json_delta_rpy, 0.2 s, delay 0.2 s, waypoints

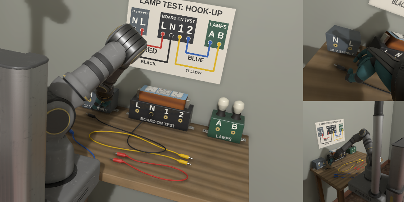R 579 84 47, 12 46 -88, 95 -32 -4, 14, tips 14 21 90, 14 58 91, 5 36 62. Base. Camera -638 -376 596, 92 19 -35, 25 -96 13

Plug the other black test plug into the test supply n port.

{"arm": {"position": {"x": 5.2, "y": 9.9, "z": -14.5}, "rotation": {"roll": 0.1, "pitch": 0.0, "yaw": -0.1}, "thumb": {"thumb_x": 0.0, "thumb_y": -0.7, "thumb_z": 0.0}, "index": {"index_x": -0.1, "index_y": -0.1, "index_z": -0.4}, "middle": {"middle_x": 0.0, "middle_y": 0.1, "middle_z": -1.0}}, "base": {"forward": -0.1, "left": 0.0, "turn_left": 0.0}}
